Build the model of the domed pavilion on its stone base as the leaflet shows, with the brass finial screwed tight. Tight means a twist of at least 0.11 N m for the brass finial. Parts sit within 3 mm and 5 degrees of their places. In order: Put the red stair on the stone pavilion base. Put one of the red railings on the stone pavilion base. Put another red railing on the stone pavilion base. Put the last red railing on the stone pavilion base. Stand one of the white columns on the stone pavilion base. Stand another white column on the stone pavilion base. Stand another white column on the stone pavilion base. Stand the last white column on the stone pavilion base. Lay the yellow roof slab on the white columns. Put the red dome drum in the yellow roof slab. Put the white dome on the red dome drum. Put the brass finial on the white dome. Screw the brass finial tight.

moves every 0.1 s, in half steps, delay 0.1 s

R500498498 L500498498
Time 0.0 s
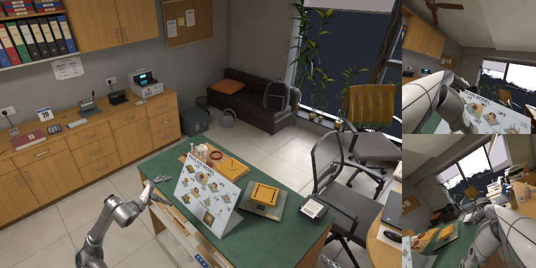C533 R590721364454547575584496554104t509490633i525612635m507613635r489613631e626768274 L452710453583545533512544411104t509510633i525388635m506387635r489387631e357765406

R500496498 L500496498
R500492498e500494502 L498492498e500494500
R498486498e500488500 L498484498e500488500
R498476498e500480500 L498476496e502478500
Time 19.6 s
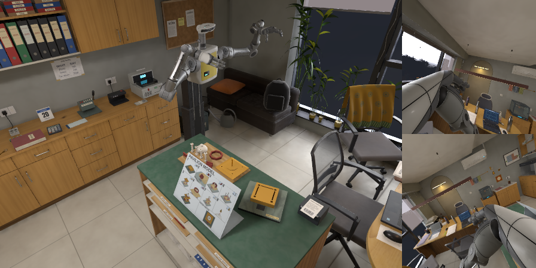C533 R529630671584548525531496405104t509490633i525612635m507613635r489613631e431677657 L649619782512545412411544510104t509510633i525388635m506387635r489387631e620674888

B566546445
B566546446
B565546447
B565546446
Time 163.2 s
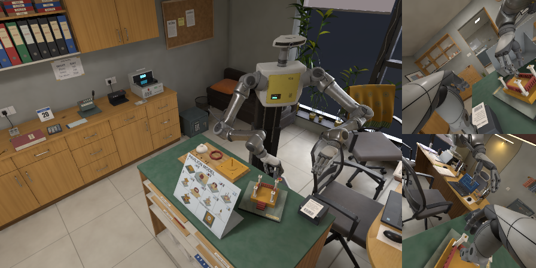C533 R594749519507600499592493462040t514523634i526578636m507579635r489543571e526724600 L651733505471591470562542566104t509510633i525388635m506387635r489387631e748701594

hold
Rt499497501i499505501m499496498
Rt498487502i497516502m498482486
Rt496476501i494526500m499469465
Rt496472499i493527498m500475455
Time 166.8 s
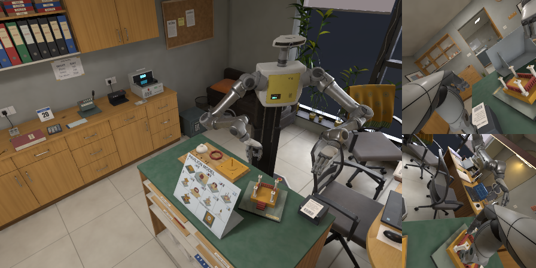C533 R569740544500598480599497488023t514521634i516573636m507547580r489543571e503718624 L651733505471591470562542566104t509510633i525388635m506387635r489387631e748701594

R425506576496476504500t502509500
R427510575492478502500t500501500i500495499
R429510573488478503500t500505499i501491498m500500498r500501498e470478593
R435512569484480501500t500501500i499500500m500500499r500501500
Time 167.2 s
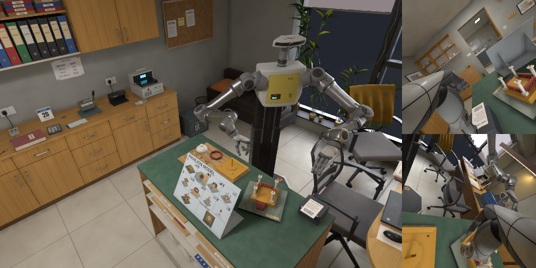C533 R554742559502597475600499503014t515528634i517569635m507547580r489543571e493712642 L651733505471591470562542566104t509510633i525388635m506387635r489387631e748701594

R443516561484482499500t500501500i500501500m500500501r500500501
R454524548484486499500t500505499i500498499m500500499r500500501
R466532536488490501500t501502500i500502500m500500501
R477542525492494500500
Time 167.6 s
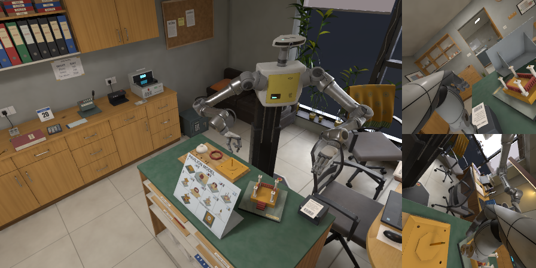C533 R543745570506593464599499515009t515531634i517565634m507547579r489544571e491709661 L651733505471591470562542566104t509510633i525388635m506387635r489387631e748701594

R489546517496496500500m500500501
R496542508
R500530504
R502514504
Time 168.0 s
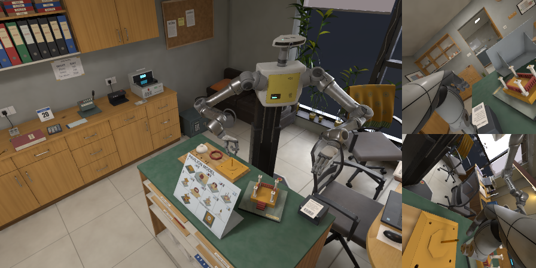C533 R541754572507592461598500518010t515531634i517569635m507547580r489544571e493712668 L651733505471591470562542566104t509510633i525388635m506387635r489387631e748701594

hold
hold
R500498502
R500500502
R502512502
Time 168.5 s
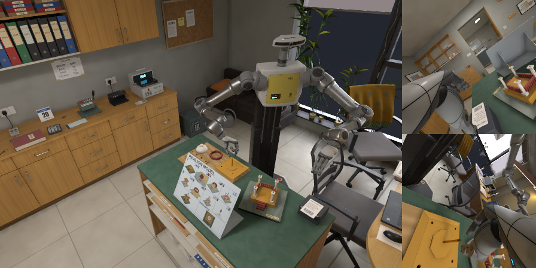C533 R541756572507592461598500518010t515531634i517569635m507547580r489544571e494713668 L651733505471591470562542566104t509510633i525388635m506387635r489387631e748701594

R502526502
R502538502
R502542502
R502538502
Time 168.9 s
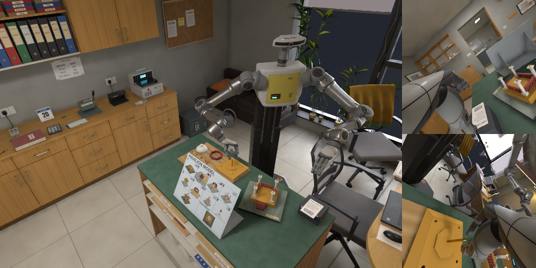C533 R541762572507592462598500518010t515531634i517569635m507547580r489544571e495715669 L651733505471591470562542566104t509510633i525388635m506387635r489387631e748701594

R502528504
R502514504
hold
R502498502
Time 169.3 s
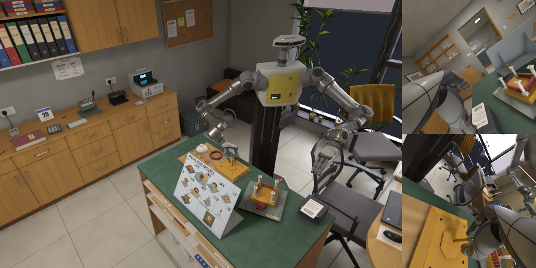C533 R541767572507592462598500518010t515531634i517569635m507547580r489544571e497717669 L651733505471591470562542566104t509510633i525388635m506387635r489387631e748701594

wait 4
R504496502
hold
hold
hold
Rt501503500i500498500
Rt501504500i500497500
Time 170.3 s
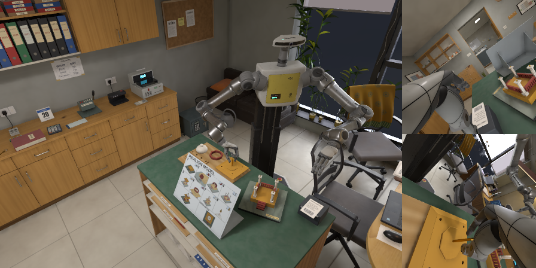C533 R541767572507592462598500518010t515531634i517569635m507547580r489544571e497717669 L651733505471591470562542566104t509510633i525388635m506387635r489387631e748701594

Rt501504500i500496500
Rt500504500i500496500
Ri500496500
Rt500503500i500496500
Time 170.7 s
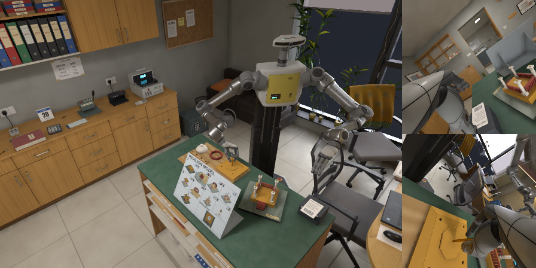C533 R541767572507592461598500518003t516536634i517564635m507547580r489544571e497717669 L651733505471591470562542566104t509510633i525388635m506387635r489387631e748701594

Rt500503500i500496500
Rt500503500i500496500
Rt501503500i501496500
Rt500499500i501495500
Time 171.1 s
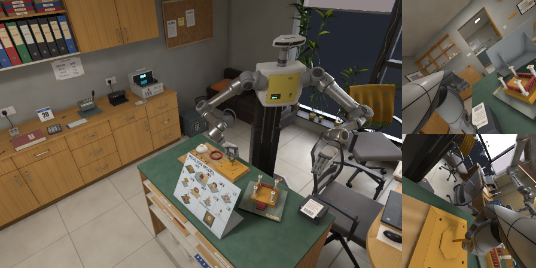C533 R541767572507592461598500518000t517539634i517560636m507547580r489544571e497717669 L651733505471591470562542566104t509510633i525388635m506387635r489387631e748701594

Rt500501500i500498500
Rt501506498i501495498m500500499
Rt501511497i501491496m500500496r500500497
Rt501514495i502488495
Rt501513496m500500496r500500497
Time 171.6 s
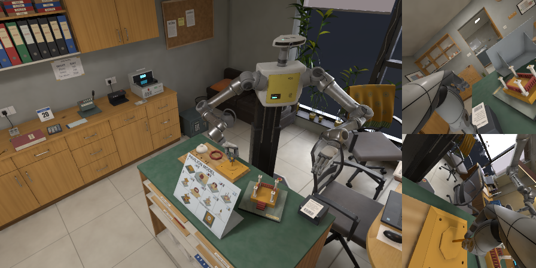C533 R541767572507592461598500518000t517540634i518558635m507547579r489544570e497717669 L651733505471591470562542566104t509510633i525388635m506387635r489387631e748701594

Rt501512496m500500497r500500497
Rt501512496m500500497r500500497
Rt501512496m500500497r500500497
Rt501512496m500500497r500501497
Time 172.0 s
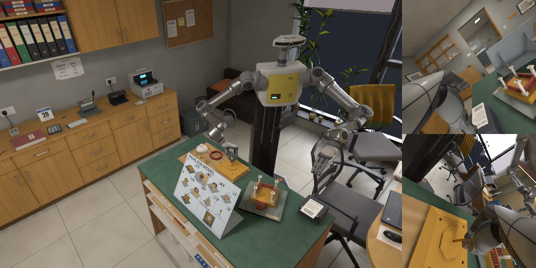C533 R541767572507592461598500518000t517541634i518558635m507547573r489544565e497717669 L651733505471591470562542566104t509510633i525388635m506387635r489387631e748701594

Rr499498500
Rr499499501
hold
Rr500499501
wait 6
R502486502
R502474502e498498494
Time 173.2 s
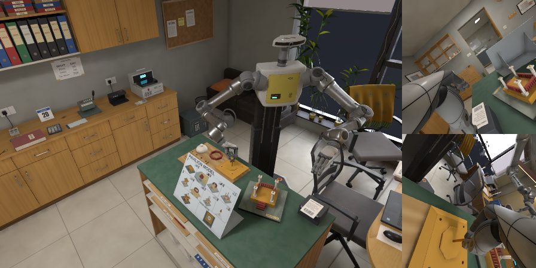C533 R541767572507592462598500518000t517541634i518558635m507547572r489542566e497717669 L651733505471591470562542566104t509510633i525388635m506387635r489387631e748701594

R502456500
R504442498
R512430489500498500500
R517424481502496502500
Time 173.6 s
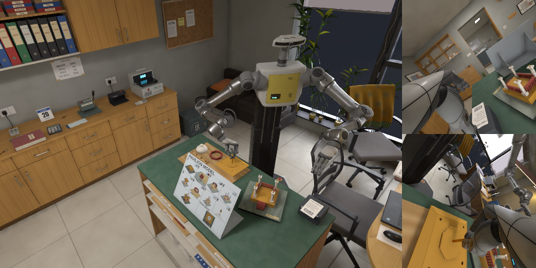C533 R541758571507592462598500518000t517541634i518558635m507547572r489542566e495715668 L651733505471591470562542566104t509510633i525388635m506387635r489387631e748701594

R524432467506494504500
R534444454510492504500
R543454440510490506500
R549460432510488506500e510492373
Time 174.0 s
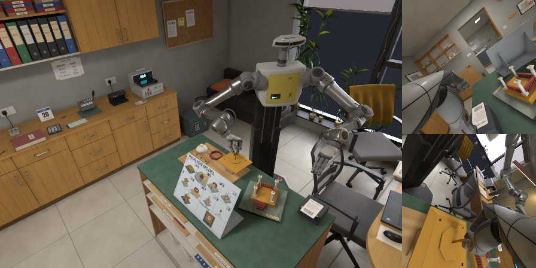C533 R547746564506594467597501523000t517541634i518558635m507547572r489542566e491710655 L651733505471591470562542566104t509510633i525388635m506387635r489387631e748701594

R555462425508488506500e524498369
R558464421504488506500
R560468421500486506500
R562470419496486504500
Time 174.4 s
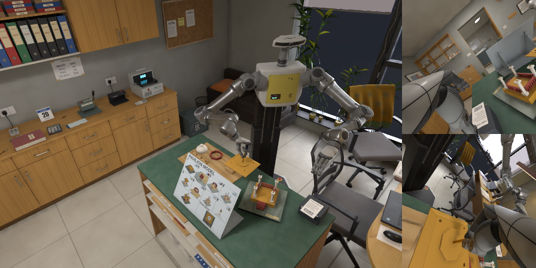C533 R557739547505596472595504531000t517541634i518558635m507547572r489542566e494708629 L651733505471591470562542566104t509510633i525388635m506387635r489387631e748701594

R562472417492486500500
R560476417488484497500
R560478417488482493500
R558480419492482490500
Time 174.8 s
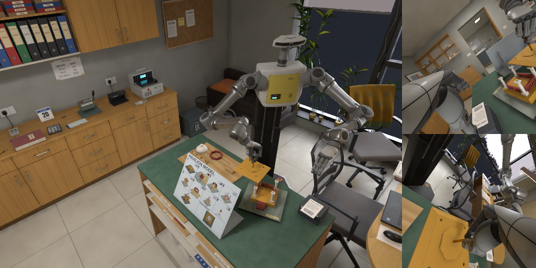C533 R569735529508594468591506542000t517541634i518558635m507547572r489542566e504708608 L651733505471591470562542566104t509510633i525388635m506387635r489387631e748701594

R555482425494484490500
R547486434496486490500
R538492448496488492500
R528500463498490494500
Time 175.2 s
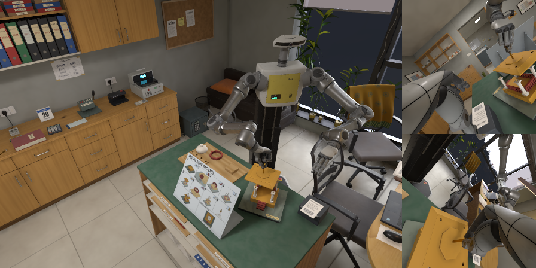C533 R580732514518593467586501552000t517541634i518558635m507547572r489542566e516706592 L651733505471591470562542566104t509510633i525388635m506387635r489387631e748701594

R519514477498494496500
R511526487
R504530496
R502526502
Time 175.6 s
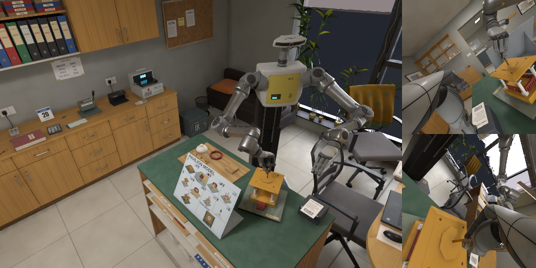C533 R584736508522592468584500555000t517541634i518558635m507547572r489542566e522706587 L651733505471591470562542566104t509510633i525388635m506387635r489387631e748701594

R500514504
hold
hold
hold
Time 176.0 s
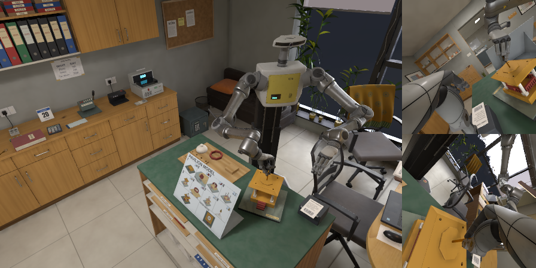C533 R584739508522592467584500555000t517541634i518558635m507547572r489542566e523708588 L651733505471591470562542566104t509510633i525388635m506387635r489387631e748701594

hold
hold
hold
hold
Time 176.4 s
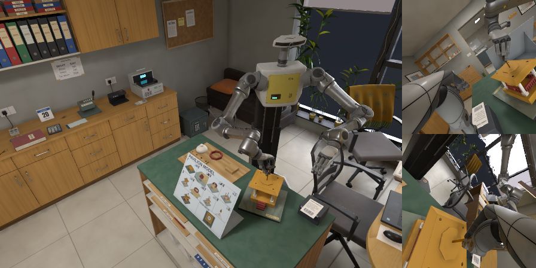C533 R584739508522592467584500555000t517541634i518558635m507547572r489542566e523708588 L651733505471591470562542566104t509510633i525388635m506387635r489387631e748701594

R500502502500496500500
R500508502502494498500
R500512502
R498510502502496498500
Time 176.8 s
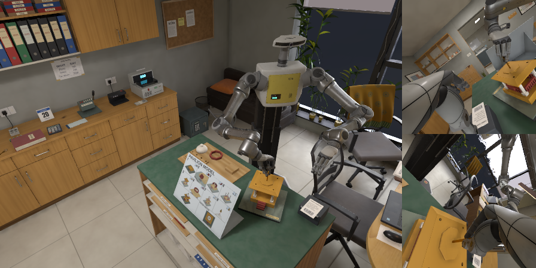C533 R584741508523592469582498557000t517541634i518558635m507547572r489542566e524708587 L651733505471591470562542566104t509510633i525388635m506387635r489387631e748701594

R500506504
R500502504
R502502504
R500502504
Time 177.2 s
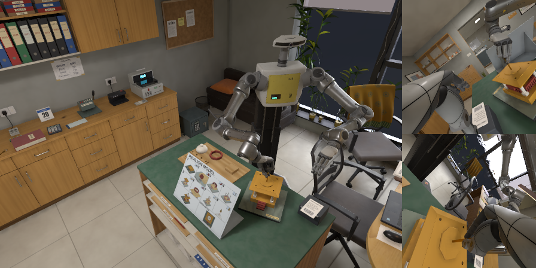C533 R583743508524592470581498558000t517541634i518558635m507547572r489542566e524708587 L651733505471591470562542566104t509510633i525388635m506387635r489387631e748701594

R500504504
R500504502
R502502502
R502500504
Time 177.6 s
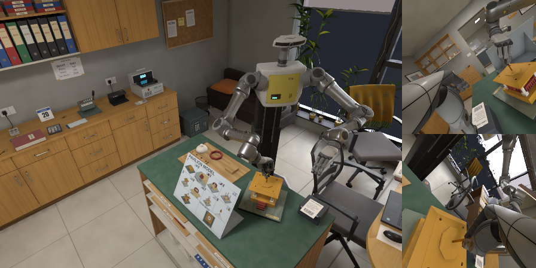C533 R583744508524592470581498558000t517541634i518558635m507547572r489542566e525709587 L651733505471591470562542566104t509510633i525388635m506387635r489387631e748701594

hold
R500498504
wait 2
Rt502509497i502491497r500499501
Rt501503499i501497499
Rt500499500i500501500r500501500
Rr500501499
Rt500499500i499501500
Rt500499500
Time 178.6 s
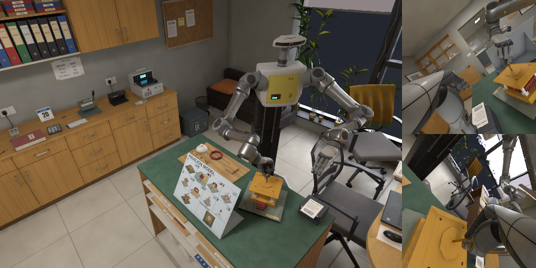C533 R583744508524592470581498558000t517539634i517560636m507547572r489542566e525709587 L651733505471591470562542566104t509510633i525388635m506387635r489387631e748701594

R502498502t500497500i500503500
Rt499494500i499509499m500500502r500500502
Rt499491500i499512500m500498504r500501504
Rt498489500i499513500m500498504r501501504
Rt498488500i499512500m500499504r501501503
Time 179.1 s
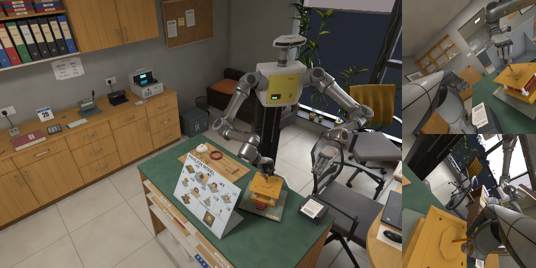C533 R584744508524592470581498558010t515532634i517569635m507546574r489542568e525709587 L651733505471591470562542566104t509510633i525388635m506387635r489387631e748701594

Rt498488500i500511500
Rt498488500i500511500m500500502r500501501
Rt498489500i500511500m500501503
Rt498489500i500511500r500500501
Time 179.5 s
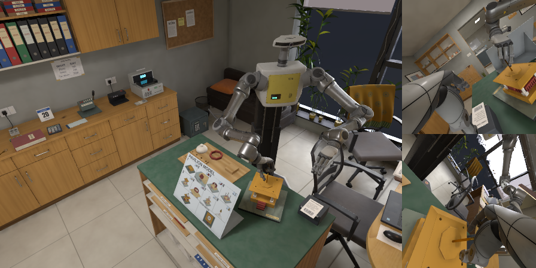C533 R584744508524592470581498558031t513517634i516583635m507546578r489543571e525709587 L651733505471591470562542566104t509510633i525388635m506387635r489387631e748701594

Rt498489500i500511500
Rt498489499i500511500
Rt498489499i500511500
Rt498489500i500511500
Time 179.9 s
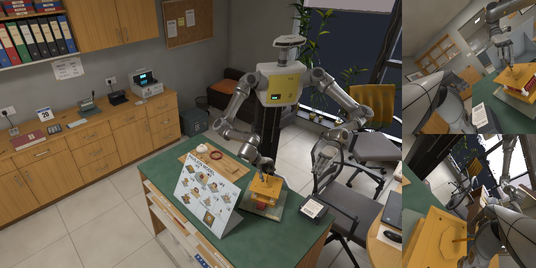C533 R584744508524592470581498558052t511504634i516598635m507547580r489543571e525709587 L651733505471591470562542566104t509510633i525388635m506387635r489387631e748701594

Rt498489500i500511500
Rt499492499i500509499
hold
hold
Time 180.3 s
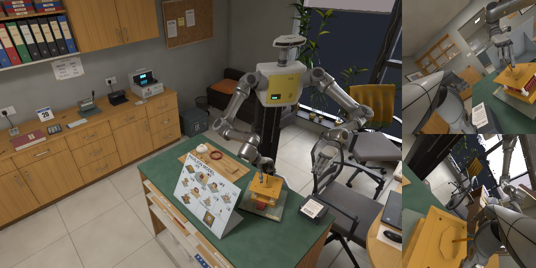C533 R584744508524592470581498558072t509491633i516612634m507547580r489543571e525709587 L651733505471591470562542566104t509510633i525388635m506387635r489387631e748701594

Rt500499500
hold
hold
hold
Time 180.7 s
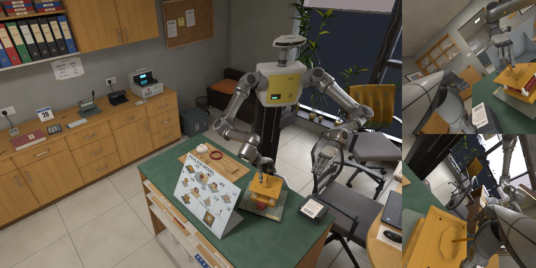C533 R584744508524592470581498558074t509490633i516612634m507547580r489543571e525709587 L651733505471591470562542566104t509510633i525388635m506387635r489387631e748701594

hold
R500494502
R500482502
R502468504
R502452504
R500442504
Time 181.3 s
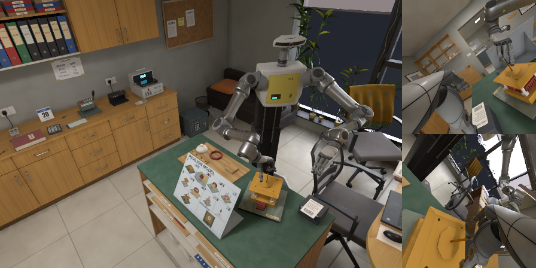C533 R584742508524592469581498558074t509490633i516612634m507547580r489543571e524708587 L651733505471591470562542566104t509510633i525388635m506387635r489387631e748701594

R498440506500502500500
R495450512
R487464525502506502500
R476478537502512506500
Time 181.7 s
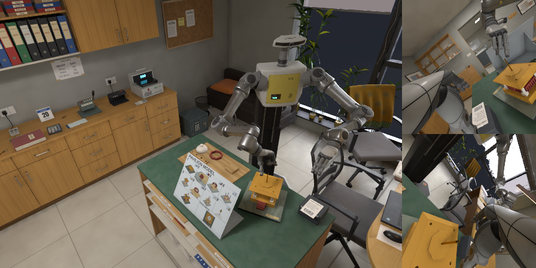C533 R583731509524592469582498557074t509490633i516612634m507547580r489543571e522704586 L651733505471591470562542566104t509510633i525388635m506387635r489387631e748701594

R466490554502516508500
R457498568504520510500
R450504580509524512500
R444508587511526512500
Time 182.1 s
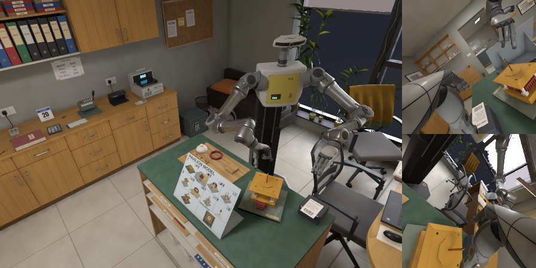C533 R576728519515594469588502548074t509490633i516612634m507547580r489543571e513704595 L651733505471591470562542566104t509510633i525388635m506387635r489387631e748701594

R442512589513526511500e446504577
R442514591514526509500e450500578
R440514591516526507500e450496582
R438516589518526503500
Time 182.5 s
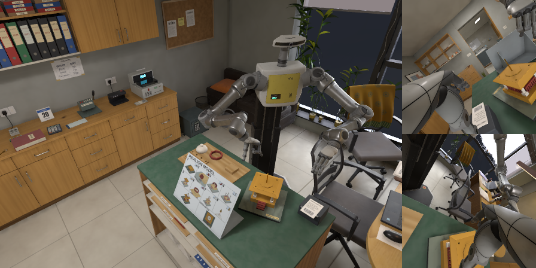C533 R564730537502597474595506531074t509490633i516612634m507547580r489543571e500705612 L651733505471591470562542566104t509510633i525388635m506387635r489387631e748701594

R438518589520526501500
R440518589518524499500
R440522589516524497500
R440524589512524497500
